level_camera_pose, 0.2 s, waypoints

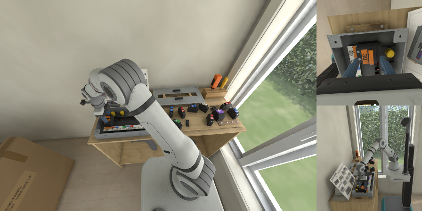R -349 595 414, 1 100 0, -9 0 100, 58. Base. Head -5 49. Camera 694, 0 76 66, 100 0 0
R413649354501600500491500600058 B500500500 E500500

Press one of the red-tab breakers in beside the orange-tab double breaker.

R422644355501600500490500599060
